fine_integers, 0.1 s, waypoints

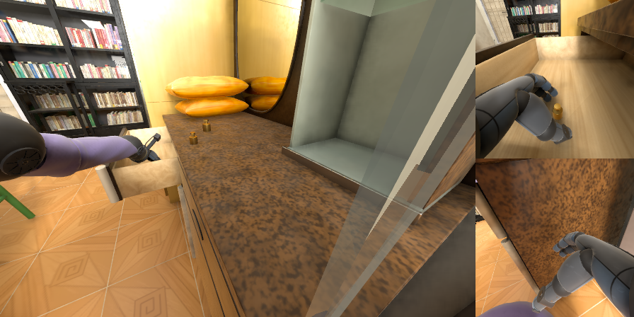R 292 -139 460, -8 74 -66, 100 6 -5, 83, tips 17 -11 104, 26 92 107, 7 92 107. L 762 539 516, 56 -20 -81, -34 -94 -1, 61, tips 16 -4 106, 26 -81 106, 7 -81 106. Head 18 26. Camera 289 29 831, 85 28 -44, 31 -95 0
29234,-13928,46027,-16653,-17363,-6994,8260,1667,-1083,10422,2632,9175,10657,718,9175,10657,76151,53950,51591,28485,-5027,9321,6129,1650,-383,10561,2632,-8071,10619,718,-8073,10619,3144,4542

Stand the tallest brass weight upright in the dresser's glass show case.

29258,-13944,46063,-16660,-17410,-7054,8260,1666,-1081,10422,2632,9174,10657,718,9174,10657,75773,53737,55487,28488,-5018,9318,5816,1653,-372,10615,2632,-7651,10706,718,-7835,10684,3142,4559
